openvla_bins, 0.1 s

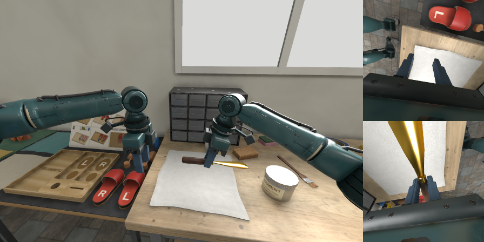R 89 137 490, -25 87 43, -12 41 -91, 19. L -123 134 462, 1 92 40, 12 -39 91, 45. Base. Camera 466, 0 -92 -40

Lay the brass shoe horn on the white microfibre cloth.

128 128 128 128 128 128 1 128 128 128 128 128 128 104 127 132 128
